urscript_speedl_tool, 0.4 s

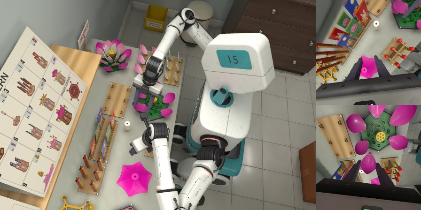R 60 1144 615, -13 95 -29, 89 -2 -45, 58. L 47 1118 392, -23 97 7, 81 16 57, 46. Base. Camera 1265, 11 87 48, 99 -12 0

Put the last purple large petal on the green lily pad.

speedl(in_tool([0.060, 0.104, 0.097, -0.15, -0.13, -0.59]), a=5) # right
rq_move(159) # right
speedl(in_tool([0.000, 0.000, 0.000, 0.00, 0.00, 0.00]), a=5) # left
rq_move(163) # left
set_base([0.000, 0.000, 0.000])
